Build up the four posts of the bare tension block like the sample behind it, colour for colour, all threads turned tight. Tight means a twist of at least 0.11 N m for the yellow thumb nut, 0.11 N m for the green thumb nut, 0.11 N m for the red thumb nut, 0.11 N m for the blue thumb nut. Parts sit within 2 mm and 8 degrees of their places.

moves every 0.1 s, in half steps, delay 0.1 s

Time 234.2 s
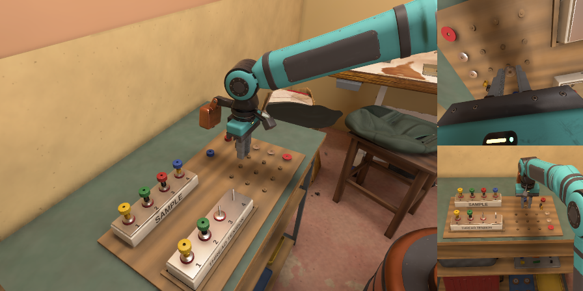C537 R515621398500600501445501417025

R457456368
R456462365
R454470365
R455482367
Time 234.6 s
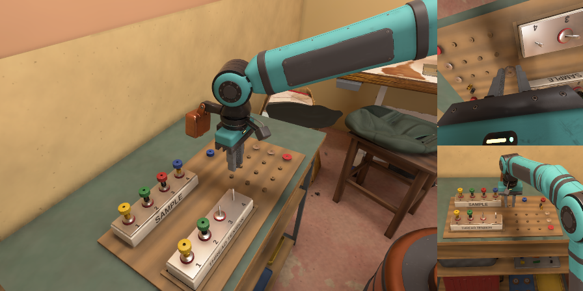C537 R508614377500600501445501417025

R457492373
R462500386
R468506403
R477516431
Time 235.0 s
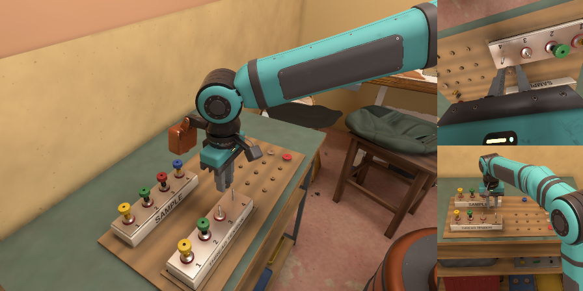C537 R501612357500600501445501417025

R488522458
R495518481
hold
hold
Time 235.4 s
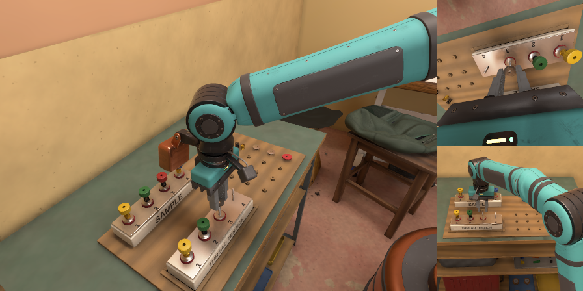C537 R498615348500600500445500417025

R503498499
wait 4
R503498503
hold
hold
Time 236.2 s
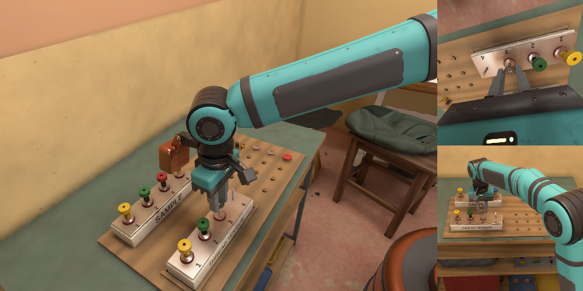C537 R498616347500600500445500417025

hold
R502496501
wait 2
R502498501
hold
R502502501
R502506501
R502510501
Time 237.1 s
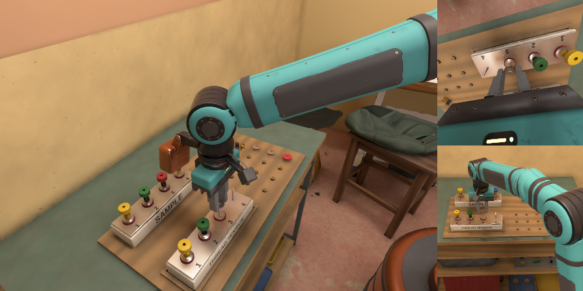C537 R498616348500600500445500417025

R502512501
R502514501
R502514501
R502514501
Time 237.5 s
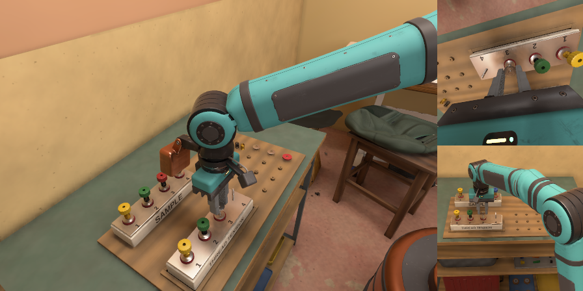C537 R498619348500600500445500417025

R502512501
R502512501
R502512501
R502514501
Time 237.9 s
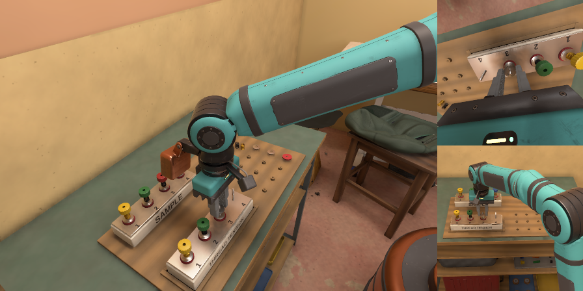C537 R498621348500600500445500417025

R502514501
R502514501
R503512499
R503508499
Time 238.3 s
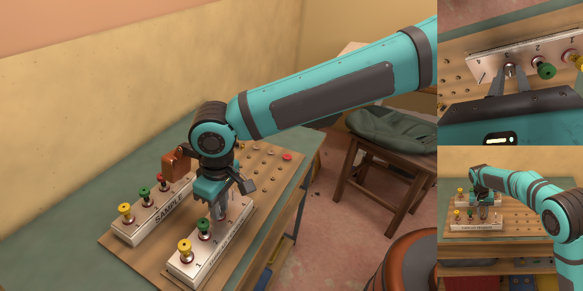C537 R498624348500600500445500417025

hold
R502500501
hold
hold
R502498501500500500512
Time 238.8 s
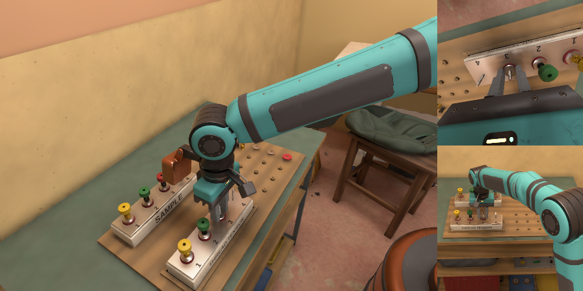C537 R498625348500600500445500417025

hold
hold
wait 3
R502472501
R501448503
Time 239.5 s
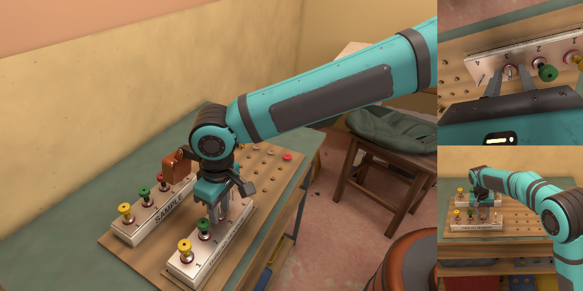C537 R498625348500600500445500417037

R504426511
R506420522
R512438553
R517460586500500500488
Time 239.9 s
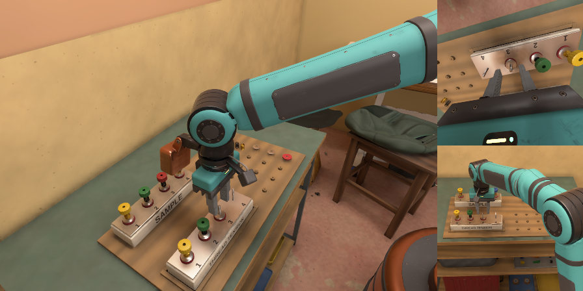C537 R498618348500600500445500417037

R522484616
R526498631
R526508637
R527516638
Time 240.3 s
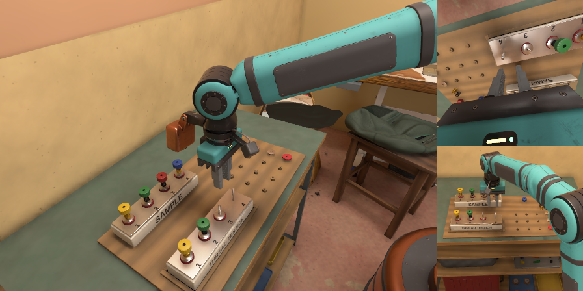C537 R501612364500600500445500417025

R527522638
R527526638
R527528638
R526530637
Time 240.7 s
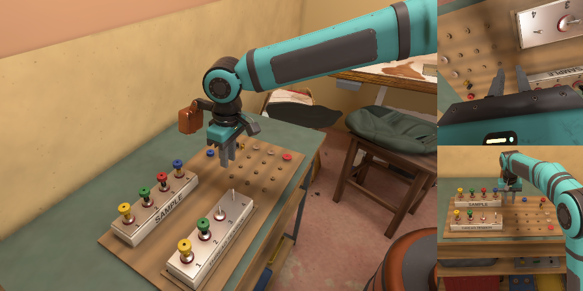C537 R505615386500600500445500417025

R526532637
R526532636
R527532634
R526530627
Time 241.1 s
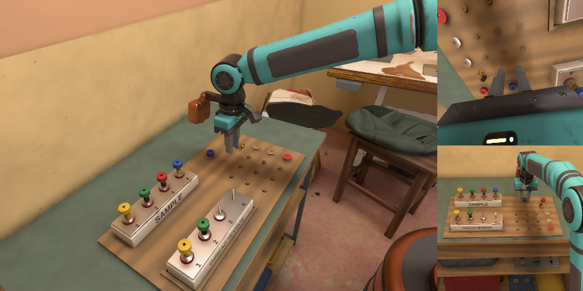C537 R508620407500600500445500417025

R521532612
R518534590
R513534560
R509532534
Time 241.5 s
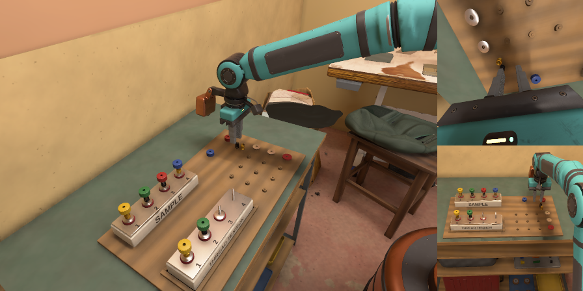C537 R512626426500600500445500417025

R504522515
hold
hold
hold
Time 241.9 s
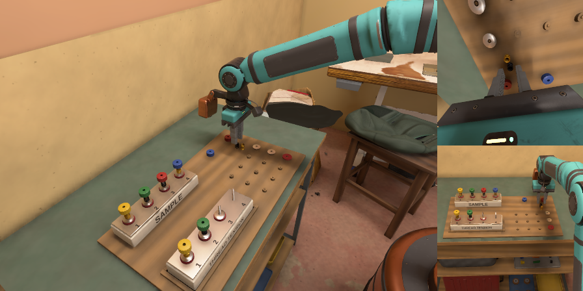C537 R513630431500600500445500417025

hold
hold
R502498496
R500498496
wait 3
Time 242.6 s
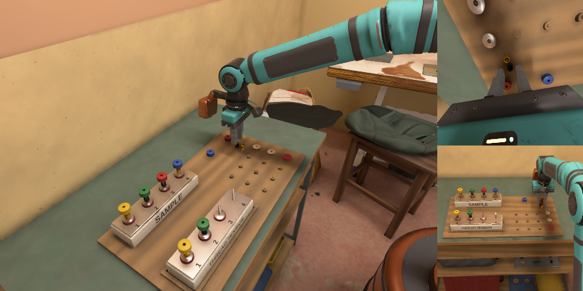C537 R513630430500600500445500417025

hold
R502510496
R502524496
R502532496
R501530498
R501518498
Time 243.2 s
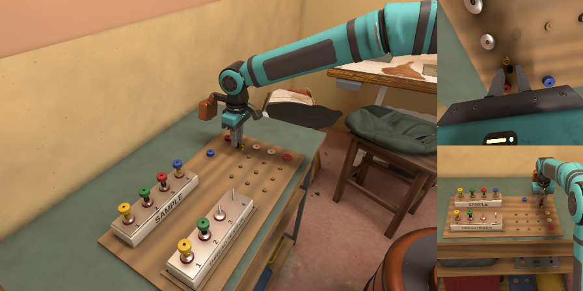C537 R513633430500600500445500417025

hold
hold
R501498498500500500484
hold
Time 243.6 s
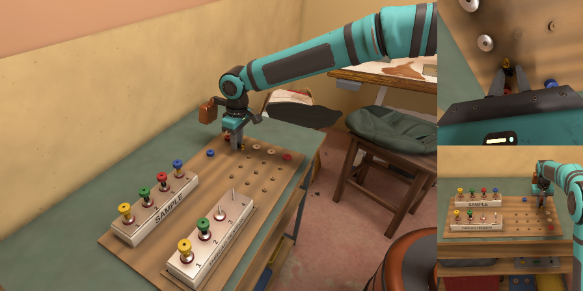C537 R513636430500600500445500417025

hold
hold
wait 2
R500472496
R499450487
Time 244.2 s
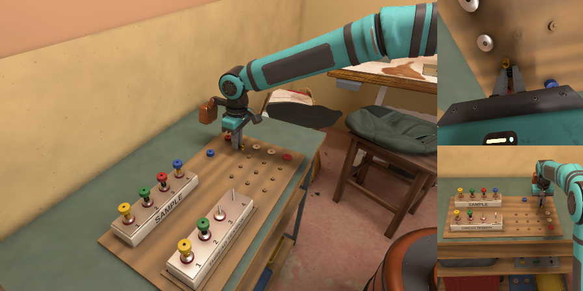C537 R513636430500600500445500417012

R494430458
R489428425
R482436394
R480446376
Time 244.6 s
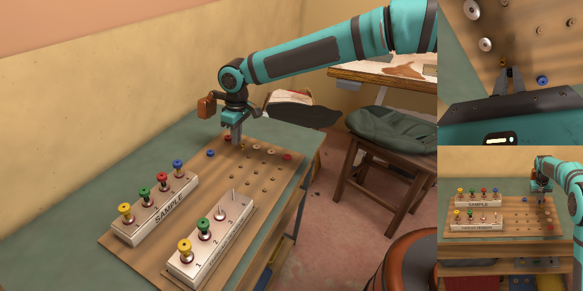C537 R512628426500600500445500417012

R477456366
R477458362
R476460359
R476458359
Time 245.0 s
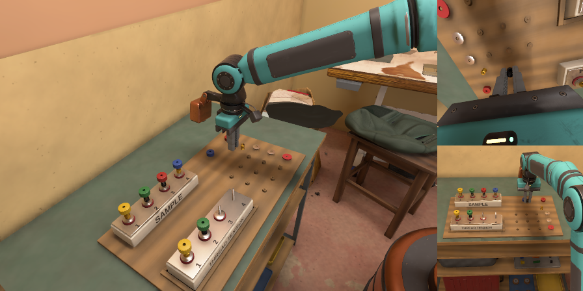C537 R508621406500600500445501417012

R478458360
R477460362
R477464362
R476470359
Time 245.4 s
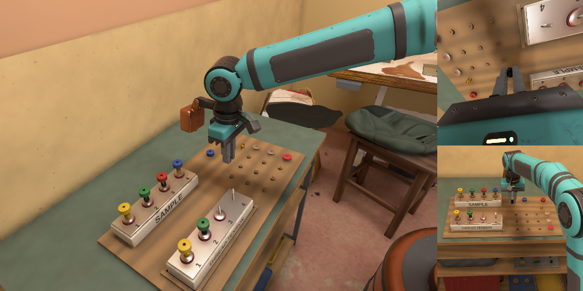C537 R504614384501600501445501417012

R476480359
R478490364
R481498378
R485506400
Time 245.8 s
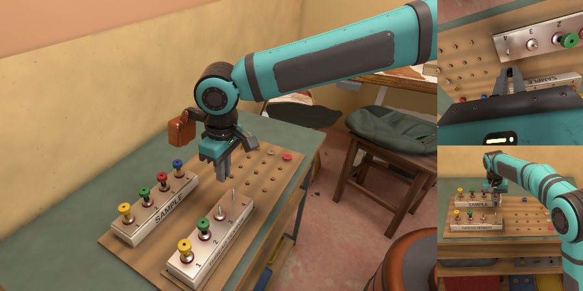C537 R501611362500600501445501417012

R490516428
R493522456
hold
R500508491499500502500
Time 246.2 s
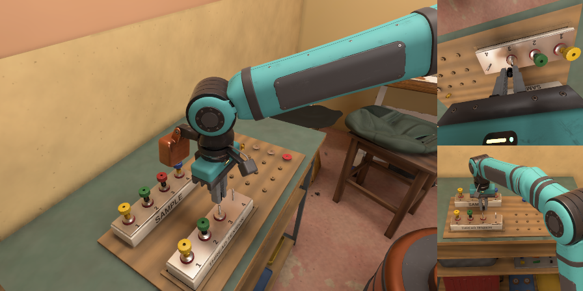C537 R498613348501600500445501417012

hold
R503498499
hold
hold
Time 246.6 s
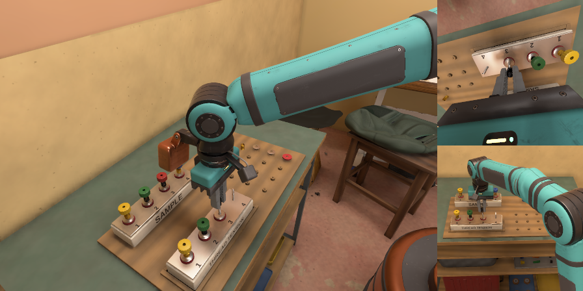C537 R498614347500600500445500417012

hold
hold
R503498503
hold
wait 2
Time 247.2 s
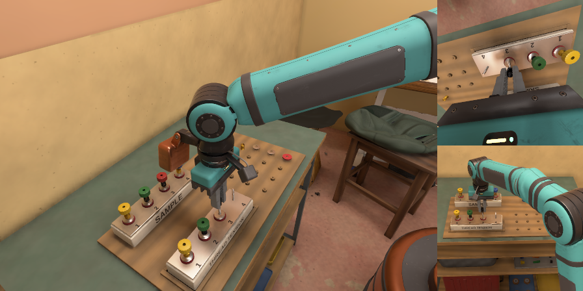C537 R498615348500600500445500417012

hold
R504498502
R504500502
R504502502
R502506501
R502510501
R502512501
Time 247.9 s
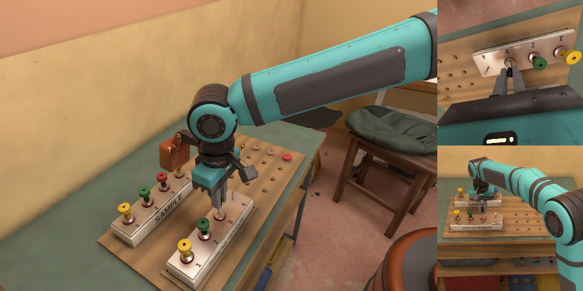C537 R498615348500600500445500417012

R502514501
R502512501
R502512501
R502512501
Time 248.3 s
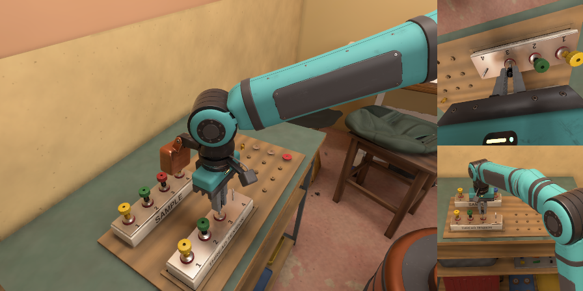C537 R498618348500600500445500417012

R502514501
R502514501
R502514501
R502512501
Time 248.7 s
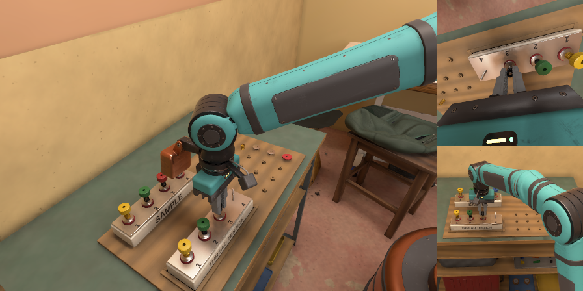C537 R498620348500600500445500417012

R502512501
R502508501
hold
hold
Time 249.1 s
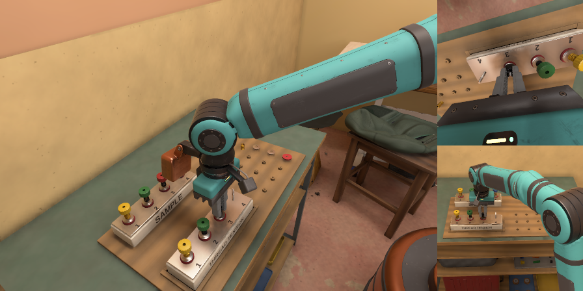C537 R498622348500600500445500417012

hold
R503498499500500500513
hold
hold
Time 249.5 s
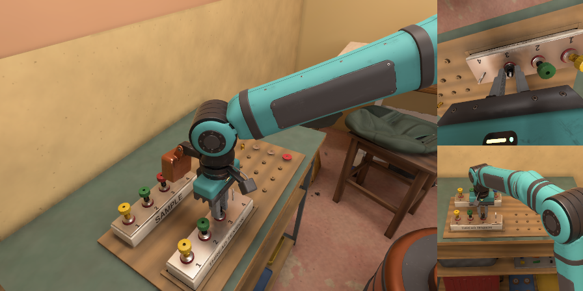C537 R498623348500600500445500417025

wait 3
R502470501
R501444503
R503422514
R505420533
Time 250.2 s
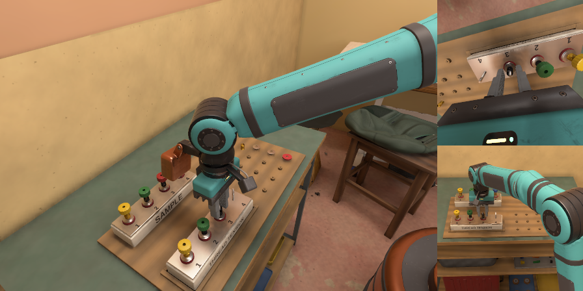C537 R498620348500600500445500417025

R507442570
R511470605500500500513
R512498634
R513514647
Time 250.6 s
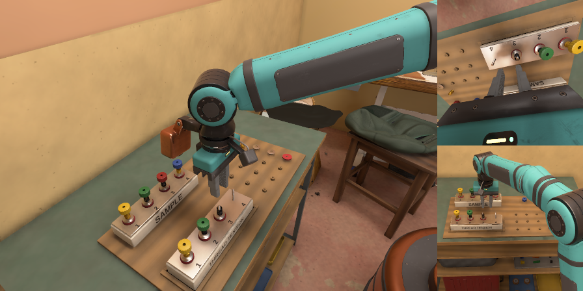C537 R499610354500600500445500417025

R513524652
R515526652
R516528651
R516528651
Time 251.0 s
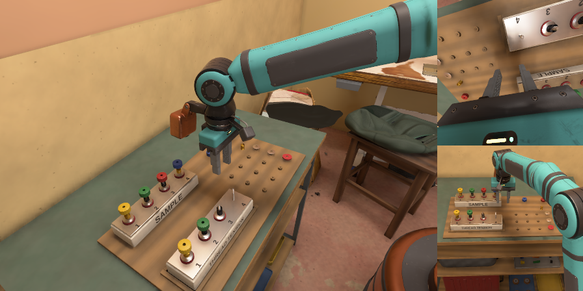C537 R500613379500600500445500417038

R513530652
R513528652
R513528652
R514528650
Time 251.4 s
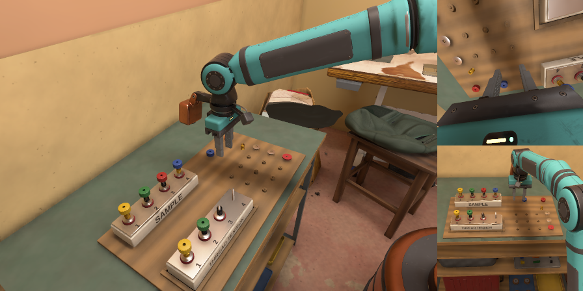C537 R502618403500600500445500417038

R515528648
R514528643
R512530629
R510532609
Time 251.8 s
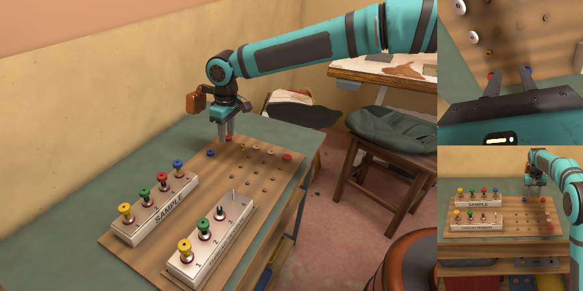C537 R504623426500600500445500417038

R507534575
R505534544
R503524519
hold
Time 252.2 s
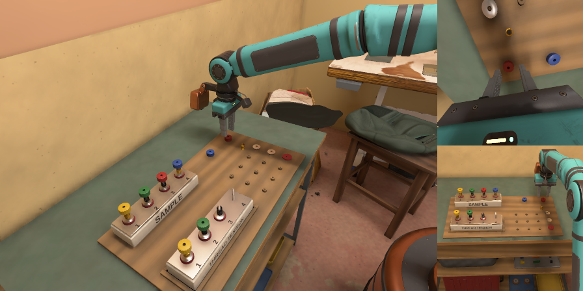C537 R505629441500600500445500417038

hold
hold
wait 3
R501496494
hold
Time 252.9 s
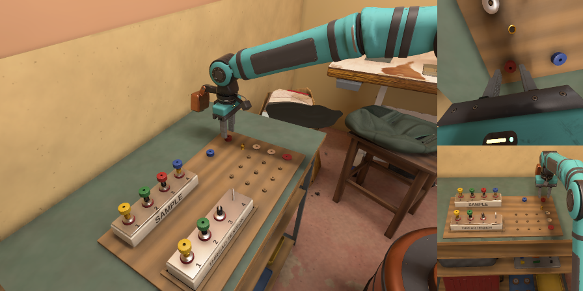C537 R505631442500600500445500417038

hold
hold
R501498498
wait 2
R501512498
R501524498
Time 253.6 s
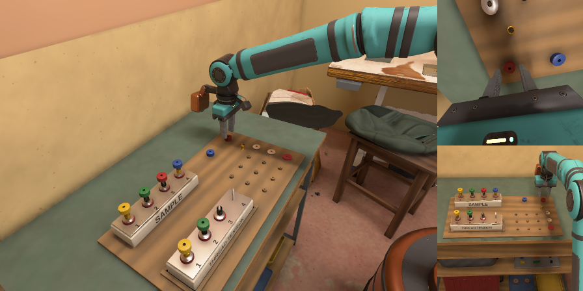C537 R505631441500600500445500417038

R501532498
R501530498
hold
hold
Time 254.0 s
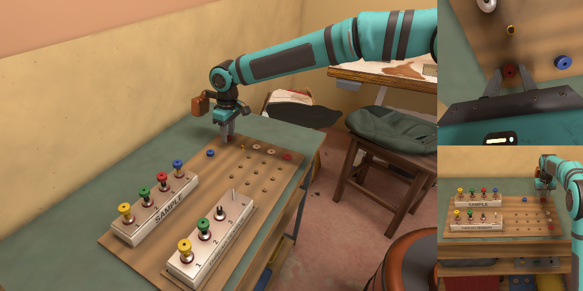C537 R505636441500600500445500417038

R501500498
R501498498500500500462
hold
hold
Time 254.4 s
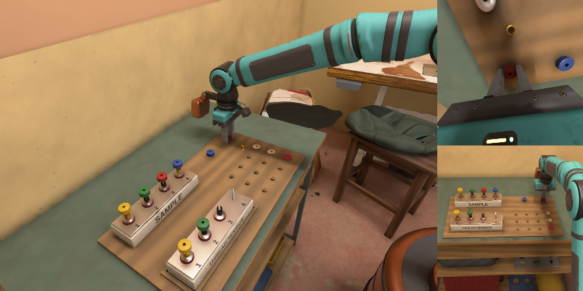C537 R505636441500600500445500417026

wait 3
R502474494
R500450485
R499432456
R496430424
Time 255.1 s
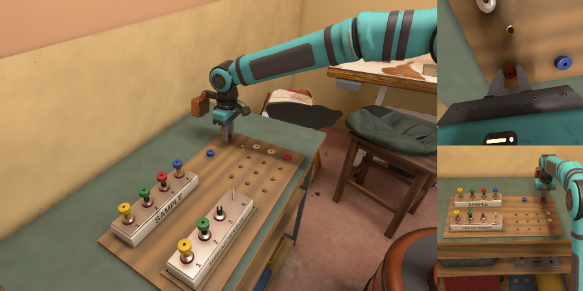C537 R505634441500600500445500417026

R492442392
R490452372
R490460361
R490464356
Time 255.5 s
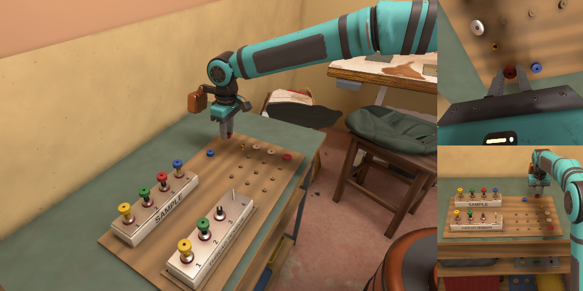C537 R504624427500600500445500416026

R490464356
R490464356
R490464356
R490464356
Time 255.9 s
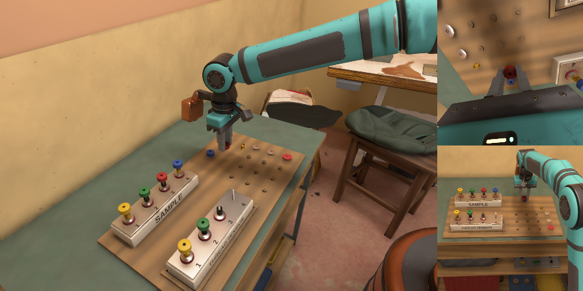C537 R503620408500600501445500417026

R490466356
R489466358
R489464358
R491466359
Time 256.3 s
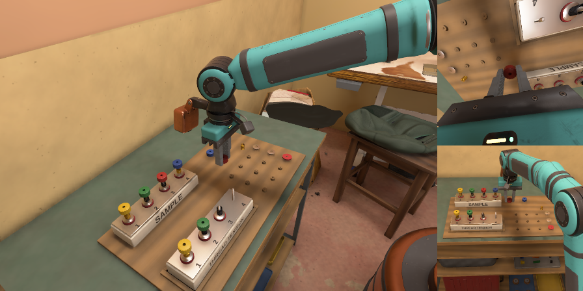C537 R501614383500600501445500417026

R491472359
R493480364
R493496379
R495514402
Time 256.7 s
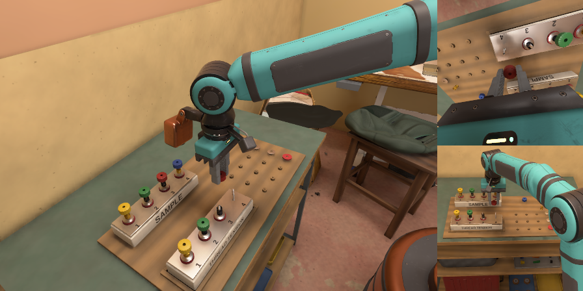C537 R499610361500600501445500417026

R495526435
R498532464
R501522487
R502512496
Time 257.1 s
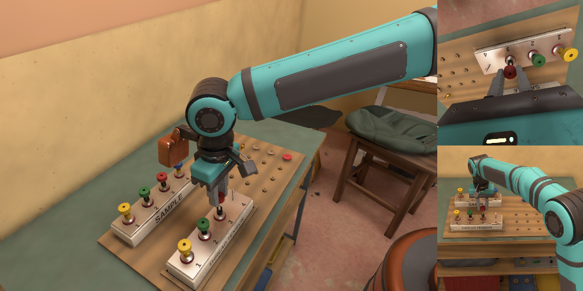C537 R498613348500600500445500416026

hold
hold
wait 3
R503498503
hold
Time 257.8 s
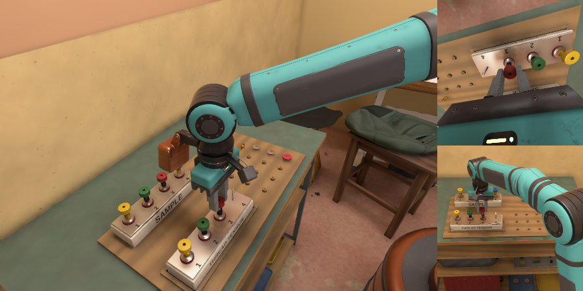C537 R498615347500600500445500417026

hold
R503496503
hold
hold
R502498501
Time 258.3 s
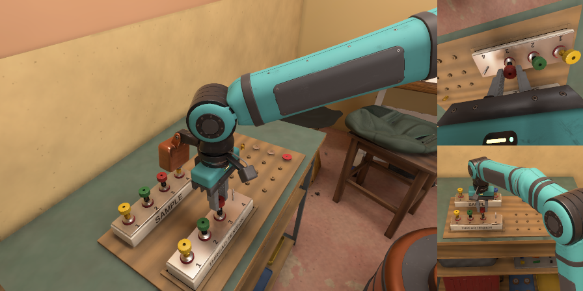C537 R498615348500600500445500417026

R502500501
R502504501
R502508501
R502510501
